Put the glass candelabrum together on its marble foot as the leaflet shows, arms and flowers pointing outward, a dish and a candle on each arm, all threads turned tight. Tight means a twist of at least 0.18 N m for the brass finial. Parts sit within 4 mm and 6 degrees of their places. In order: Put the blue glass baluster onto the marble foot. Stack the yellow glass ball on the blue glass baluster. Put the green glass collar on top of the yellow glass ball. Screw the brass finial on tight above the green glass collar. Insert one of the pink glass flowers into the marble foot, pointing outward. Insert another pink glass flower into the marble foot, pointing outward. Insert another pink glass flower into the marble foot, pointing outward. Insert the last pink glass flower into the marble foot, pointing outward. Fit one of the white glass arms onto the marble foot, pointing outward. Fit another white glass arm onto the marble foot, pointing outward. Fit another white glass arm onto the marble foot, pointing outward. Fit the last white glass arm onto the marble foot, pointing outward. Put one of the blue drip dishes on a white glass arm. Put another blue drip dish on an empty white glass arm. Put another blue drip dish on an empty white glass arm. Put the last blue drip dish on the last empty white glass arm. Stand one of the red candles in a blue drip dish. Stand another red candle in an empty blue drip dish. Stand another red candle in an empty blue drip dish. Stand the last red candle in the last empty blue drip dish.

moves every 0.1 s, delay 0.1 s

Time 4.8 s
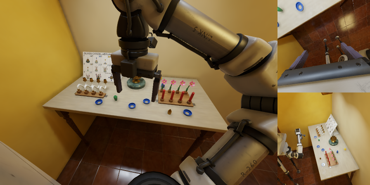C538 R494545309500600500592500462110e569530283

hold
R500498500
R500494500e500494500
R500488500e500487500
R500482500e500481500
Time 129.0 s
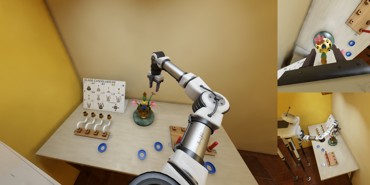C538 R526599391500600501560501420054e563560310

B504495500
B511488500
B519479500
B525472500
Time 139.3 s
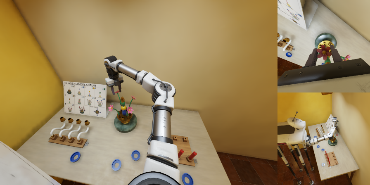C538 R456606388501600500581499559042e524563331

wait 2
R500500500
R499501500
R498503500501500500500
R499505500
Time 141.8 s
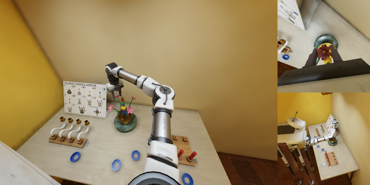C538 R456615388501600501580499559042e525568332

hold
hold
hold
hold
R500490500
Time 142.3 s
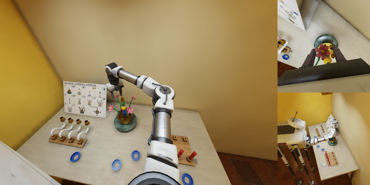C538 R456615388501600501580499559054e525568332

R499480499500501500496
R493472496500503500500
R484471492500505499500
R468484484500511499500
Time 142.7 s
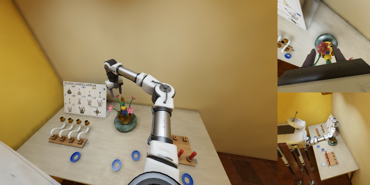C538 R455608388501600501582499558050e524564331

R454503476499516499500
R448517472499519499500
R449524472499519499500
R451528472499519500500
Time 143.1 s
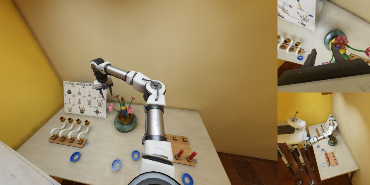C538 R437607379502600500592498539050e513562333

R453531472498520500500
R454532472498520501500
R455533472498519501500
R457533473499518501500
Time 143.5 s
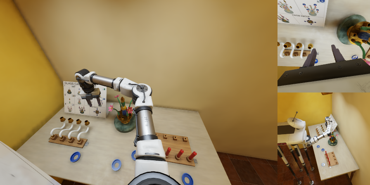C538 R417620367502600497599498511050e499568334

R461534476499516501500
R470531482499513501500
R480529488499509501500
R489523494
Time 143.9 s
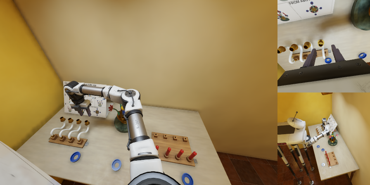C538 R400634357500600494599499488050e487575333

R496518498500502501500
R499509499
R500503499
hold
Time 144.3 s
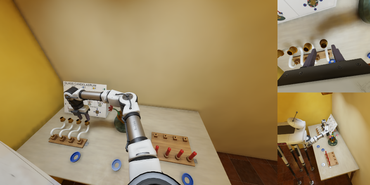C538 R397642356499600494599500483050e485579333

hold
R500508501
R500517500501500500500
R500521500
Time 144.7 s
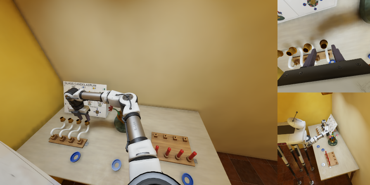C538 R397644356499600494599500483050e485580333

R500520500
R500516500
R500511500
R500506500
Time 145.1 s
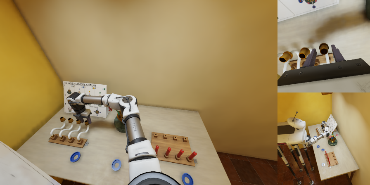C538 R397652356499600495599500483050e484584333

hold
hold
R500500499500500500460
R500500500500500500460
R500500500500500500460
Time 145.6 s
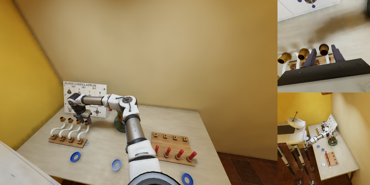C538 R397653356499600495599500483050e484584333

hold
R500500500500500500460
R500500500500500500472
hold
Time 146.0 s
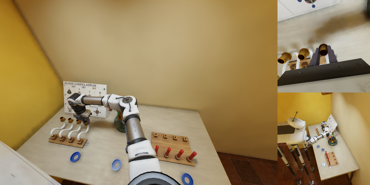C538 R397653356499600495599500483024e484584333

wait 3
R501492501
R501484501
R501478502
R502476502
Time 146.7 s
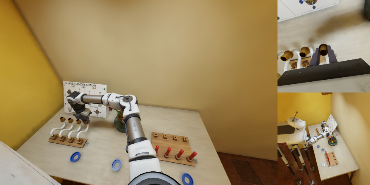C538 R398649356499600495599500483024e485583333

R509473507502499498500
R518468512503498496500
R530464520504498495500
R539464527505497493500
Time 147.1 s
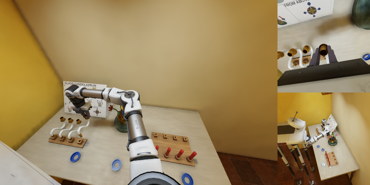C538 R403636359503600498599497485024e487576333

R545465534507497492500
R546467539509496492500
R545472545510495493500
R542478550511495495500
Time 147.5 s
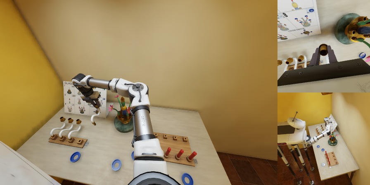C538 R422622374513599510599488489024e497565334

R538484554512495497500
R536490557513495499500
R538495556512495501500e524503500
R542499553510496502500
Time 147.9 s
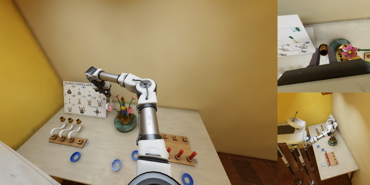C538 R439616398515595529599486494024e505560333

R547500546505497503500
R552500535500499504500
R553498517490504506500
R550495501482507507500
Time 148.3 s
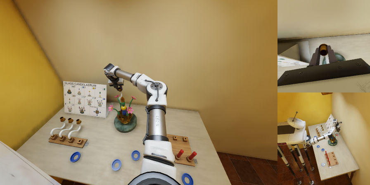C538 R460616415510594532599490496024e517562332

R538497490479509507500
R524503485481508507500
R512510488487506505500
R506513494493503502500
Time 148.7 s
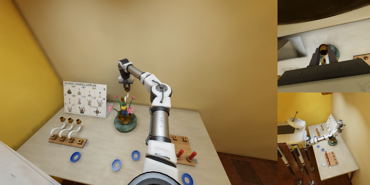C538 R474616411501600504599499486024e522565332

R501509497497501500500
hold
hold
R500500500
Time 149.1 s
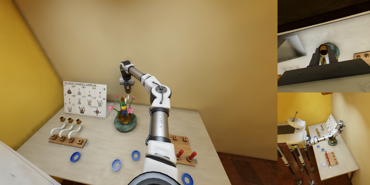C538 R475619410501600501599499485024e522567332

hold
R500501500499500501500
R500502501
R500504501
R500505500
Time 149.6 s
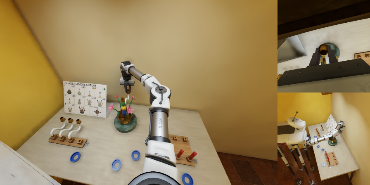C538 R475620410500600500599500484024e521568332

R500505499
R500505499
R500506499
R500506500
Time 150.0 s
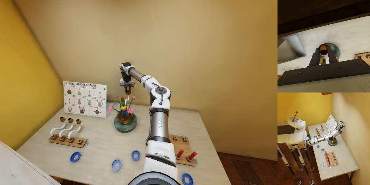C538 R475622410500600500599500485024e522569332

R500506500
R500505500
R500505500
R500505500
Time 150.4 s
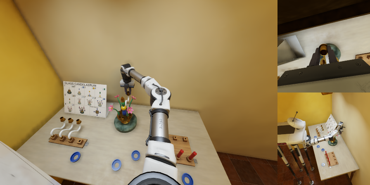C538 R475625410500600500599500485024e522570332

R500505500
R500505500
R500505500
hold
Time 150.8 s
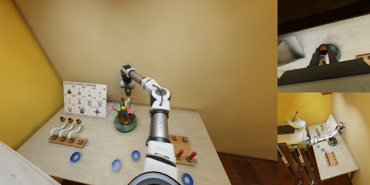C538 R475627410500600500599500485024e522571333

hold
hold
R500500500500500500518
hold
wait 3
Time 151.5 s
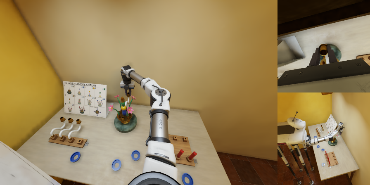C538 R475628410500600500599500485029e522572333

hold
hold
hold
R500490499
R500478498
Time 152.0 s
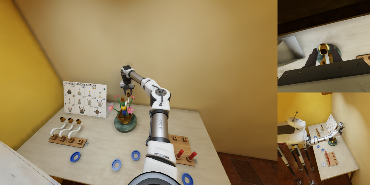C538 R475628409500600500599500485042e522572333

R500465495
R499457491
R498454489
R498457489
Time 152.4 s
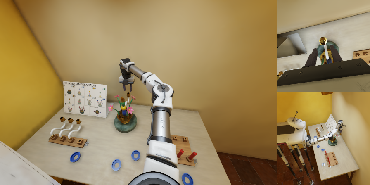C538 R475612407500600500599500485042e523565332

R498468491500500500500
R499478494
R500489497
hold
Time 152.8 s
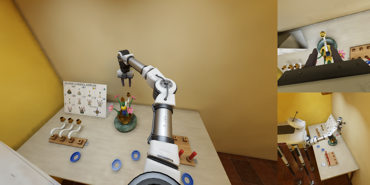C538 R474599403500600500599500485042e524558330

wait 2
R500500500
B499502500
B496506500
B491511500
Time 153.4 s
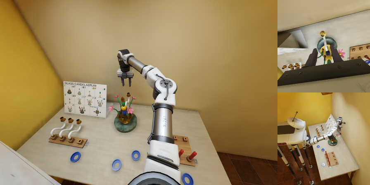C538 R474599403500600500599500485042e524557330

B487517499
B483523499
B479528499
B476532499
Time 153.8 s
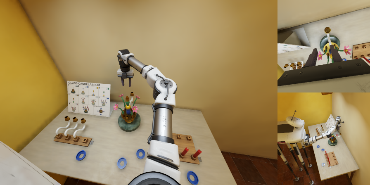C538 R474599403500600500599500485042e526557330

B473535499
B471538499
B469541499
B468542498
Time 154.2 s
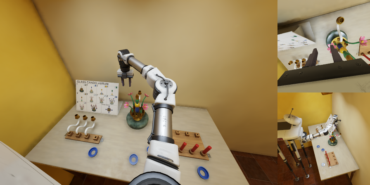C538 R474599403500600500599500485042e527557331

B468543498
B469542499
B469541499
B471539499
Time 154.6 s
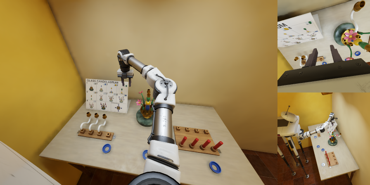C538 R474599403500600500599500485042e527557331

B473537499
B475533499
B478528499
B482523499
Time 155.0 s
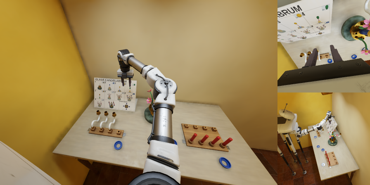C538 R474599403500600500599500485042e526557330

B487518499
B491513499
B495507500
hold
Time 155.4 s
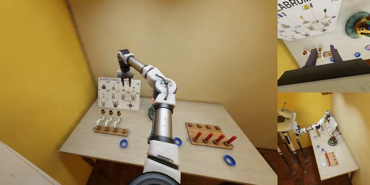C538 R474599403500600500599500485042e525557330

hold
hold
hold
hold
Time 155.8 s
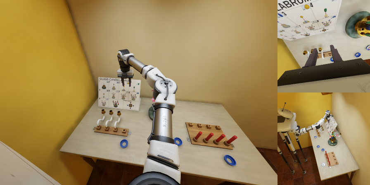C538 R474599403500600500599500485042e524557330

hold
hold
R496493499500500500508
R490489496
R478498491499500500500
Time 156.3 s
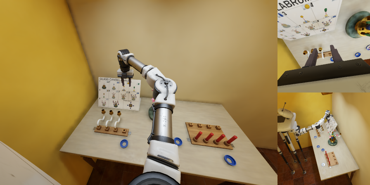C538 R474598403500600500599500485042e524557330

R468514487
R459527485499500500500
R455533483498500500500
R452537482
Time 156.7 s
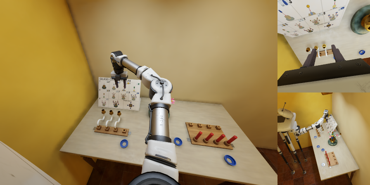C538 R461602398500600499599500484050e519559331

R452537482499500501500
R453538481499500501500
R454538482498500501500
R456537483
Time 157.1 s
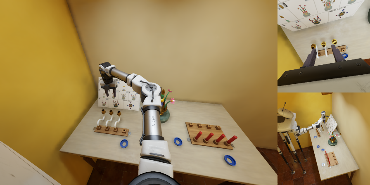C538 R441618391499600497599500484050e509566334

R461537485499500500500
R470534489
R480530493
R490523496
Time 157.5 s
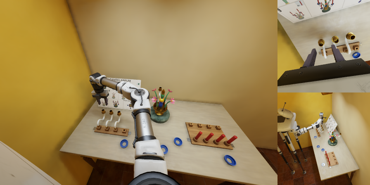C538 R424634385499600495599500484050e498574335

R496517498
R499509499
hold
R500501500499500500500
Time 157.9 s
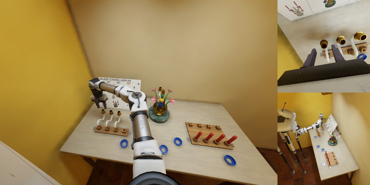C538 R421642384499600495599500484050e495578335

hold
hold
R500508499
R500516497501499500500
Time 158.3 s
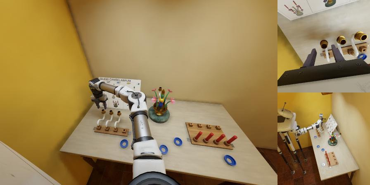C538 R421642384499600494599500484050e495579334

R500520497
R500519499
R500516500
R500512500
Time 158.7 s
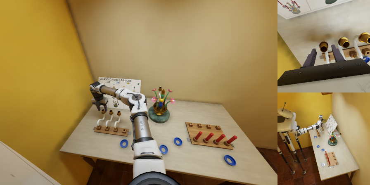C538 R421649383499600495599500485050e496582334

R500506500
hold
hold
R500500500500500500460
R500500500500500500460
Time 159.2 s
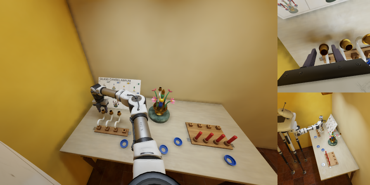C538 R421653383499600495599500485050e495584334

R500500500500500500460
R500500500500500500460
R500500500500500500466
hold
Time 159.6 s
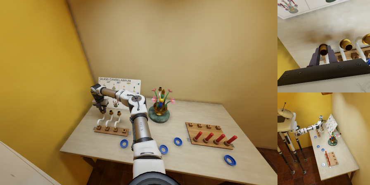C538 R421653383499600495599500485024e495584334

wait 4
R500492501
R500485501
R501479501
R502479500500502500500
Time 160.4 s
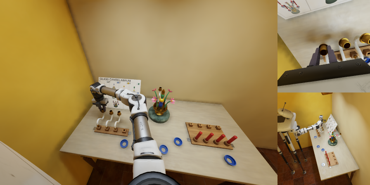C538 R421649383499600495599500485024e495582334

R506476496500507501500
R513474491499513502500
R523474483499521503500
R531476477499529503500
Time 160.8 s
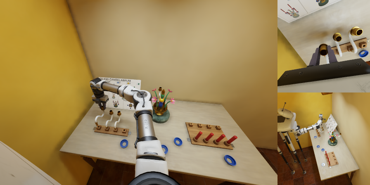C538 R425638380496600495596502472024e502577335

R537479474500534503500
R541483474500536502500
R544486475501536502500
R546488477502536500500
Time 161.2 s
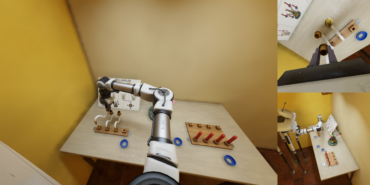C538 R441630370491600500570506429024e525571332

R548490479502536499500
R550491480502537497500e544487477
R551493481502537496500e539486476
R552494482502536495500
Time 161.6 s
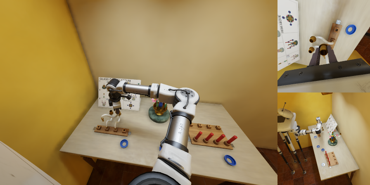C538 R462626360495600508524509403024e546565323

R553495482501536495500
R553495482500536494500
R554496483498536494500
R553496483498535494500
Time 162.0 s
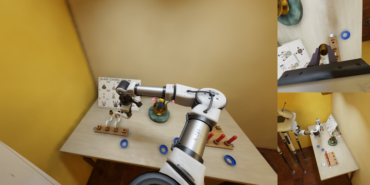C538 R484624353508599509473511404024e560558311

R553496483497536495500
R553496483497536495500
R553495485497536496500
R551494487497536498500
